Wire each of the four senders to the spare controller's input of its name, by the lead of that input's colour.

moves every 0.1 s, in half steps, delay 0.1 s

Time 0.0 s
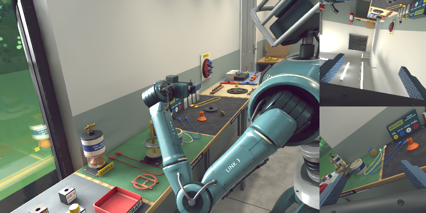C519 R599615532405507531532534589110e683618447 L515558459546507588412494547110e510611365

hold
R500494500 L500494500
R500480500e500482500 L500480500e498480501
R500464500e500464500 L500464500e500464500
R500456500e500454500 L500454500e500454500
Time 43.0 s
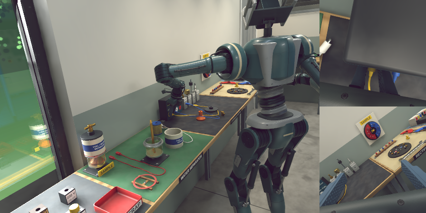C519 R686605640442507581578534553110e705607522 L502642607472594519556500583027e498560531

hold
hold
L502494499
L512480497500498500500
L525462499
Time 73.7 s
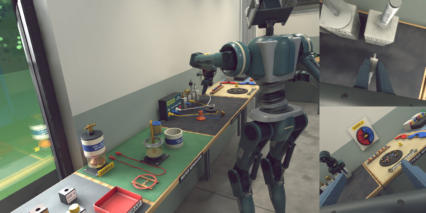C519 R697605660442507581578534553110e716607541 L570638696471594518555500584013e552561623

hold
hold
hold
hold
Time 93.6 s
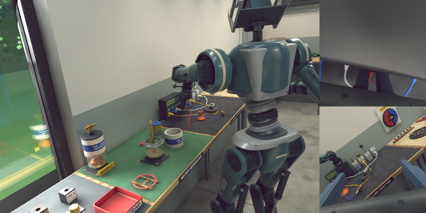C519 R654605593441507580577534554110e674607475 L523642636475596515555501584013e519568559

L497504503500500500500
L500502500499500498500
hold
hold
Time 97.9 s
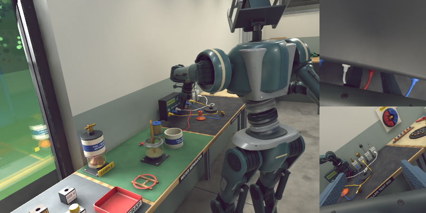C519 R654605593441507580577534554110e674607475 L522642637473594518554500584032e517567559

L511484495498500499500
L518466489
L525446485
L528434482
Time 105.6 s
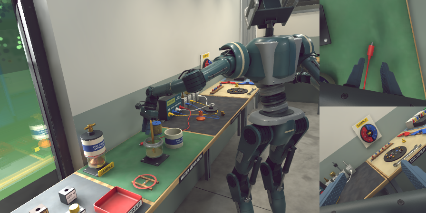C519 R692605649442507581578534553110e711607531 L464639530472594481446501584032e528563487

L492516492
hold
hold
hold
L498514494
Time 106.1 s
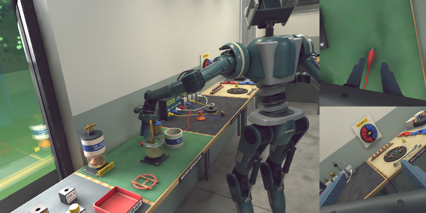C519 R692605649442507581578534553110e711607531 L463641528472594481445500584032e528564488

L494530487501498502500
L490536486
L489534491
L492526494
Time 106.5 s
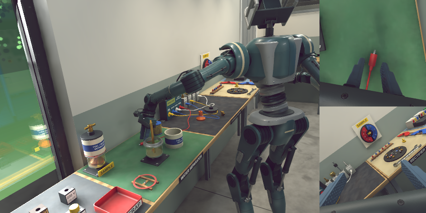C519 R692605649442507581578534553110e711607531 L462646526471594481444500583032e527564489

L495518495e497510505
L498510499e499508502
hold
hold
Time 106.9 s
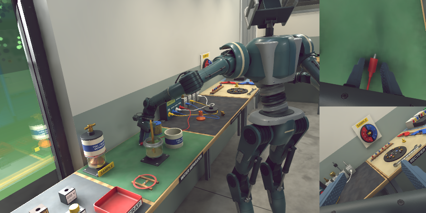C519 R692605649442507581578534553110e711607531 L460650525471594481444500583032e526565490

L500500500500500500468
hold
hold
hold
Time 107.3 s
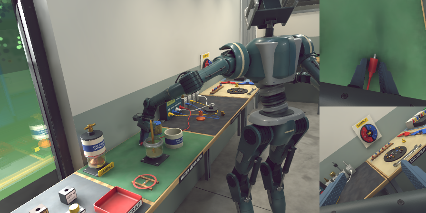C519 R692605649442507581578534553110e711608531 L460650525471594481444499583020e526565490

hold
hold
L500498500
L507482504498502501500
L515462508497504503500
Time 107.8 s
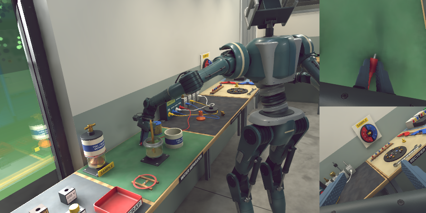C519 R692605649442507581578534553110e711608531 L460650525471594481444500583013e526565490

L522440513497508505500e526494474
L525428514496508507500
L518448512497506505500
hold
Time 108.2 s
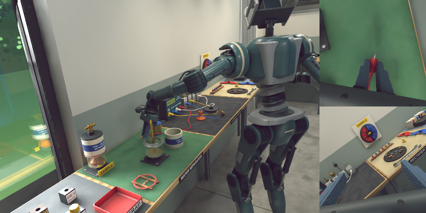C519 R692605649442507581578534553110e711607531 L464639527467592481448499586013e530564486

L500500500500500500500
hold
L501496502
L513462511497506505500
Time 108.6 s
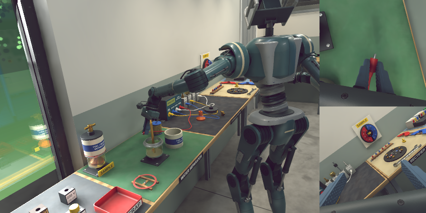C519 R692605649442507581578534553110e711607531 L465637528466592480449500586013e531563485

L524422520494512510500e520490482
L530396527493514512500e523490479
L529392529494516514500e517492487
L524392535492518517500e510488491
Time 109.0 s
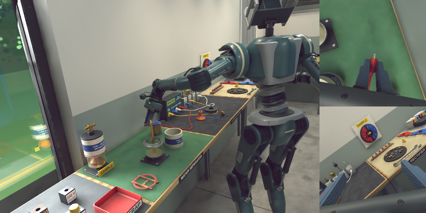C519 R692605649442507581578534553110e711608531 L469623532459589480455499589013e534561482

L519394540493520519500e501486498
L512394544491522521500e493492504
L504396551492526523500e486490508
L495404555492528525500e478492518
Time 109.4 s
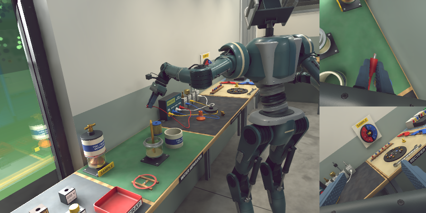C519 R692605649442507581578534553110e711607531 L474601539445582482468499595013e535559481

L491414557495528526500e478496518
L485418560497528528500e477494521
L487426564497530526500e476498519
L492424575498532523500
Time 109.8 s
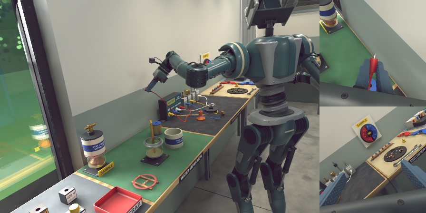C519 R692605649442507581578534553110e711608531 L472584550431571490485499599013e530558485

L500426583501534520500
L515432591502534514500
L527438596501534510500
L538448599501532502500
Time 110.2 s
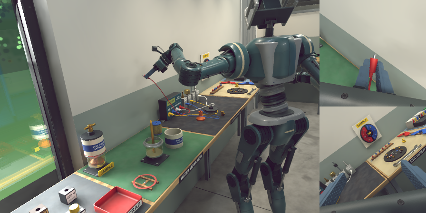C519 R692605649442507581578534553110e711608531 L472567568420559510511500599013e524556491

L546458599499532496500
L552462600498530492500
L556464599498530492500
L556466599498528492500
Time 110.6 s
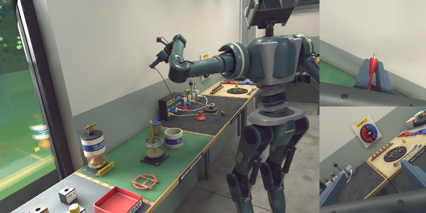C519 R692605649442507581578534553110e711608531 L481557589425560527534500594013e513554506

L556466599496528493500
L556466599495528491500
L556468599495528491500e481476597
L560476597493526491500
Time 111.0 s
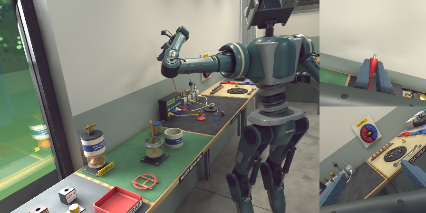C519 R692605649442507581578534553110e711608531 L493550609435565540552500585013e505551527

L564486596494524493500
L569504593493518491500
L572520586493512491500
L574534579492508492500
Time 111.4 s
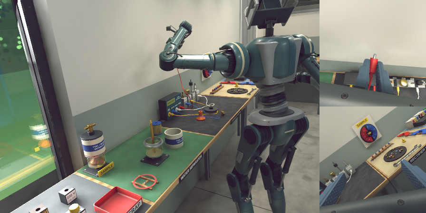C519 R692605649442507581578534553110e711607531 L506547630447571547566500575013e504546547

L574546573492504492500
L574558565493500490500
L572566559493496490500
L574570556493494491500e528494571
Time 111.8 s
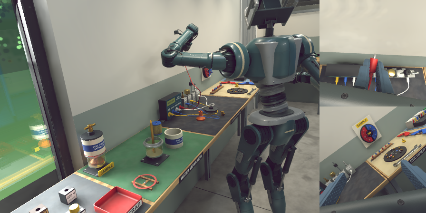C519 R692605649442507581578534553110e711607531 L519554644452576544568500573013e508546566

L573568554493494491500e531492568
L571566555493496491500
L571570555493496490500
L571570555491494490500
